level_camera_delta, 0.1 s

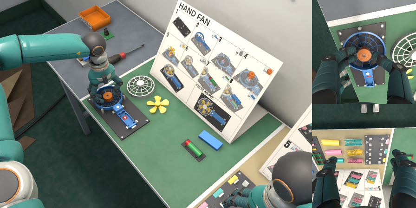R 174 600 155, 0 100 0, -65 0 76, 126, tips 0 -75 146, 12 74 147, -12 74 147. L -212 775 654, -1 100 1, 90 1 44, 37, tips 0 28 145, 12 -27 147, -12 -26 146. Base. Camera 814, -4 79 62, 100 5 0

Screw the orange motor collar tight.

R500500500 L500500500500444500501t500500500i500500500m500500500 B500500500
